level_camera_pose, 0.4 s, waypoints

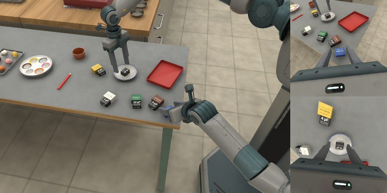R -120 792 923, 11 99 -9, 62 1 79, 69. L 97 793 658, -34 67 66, 89 0 46, 62. Camera 843, 0 74 67, 100 0 0
R470698481511599491562501579069 L524698415466567566589500546062

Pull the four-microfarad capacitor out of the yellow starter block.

R437695487491599510575500566069 L508678414445563555570500571062
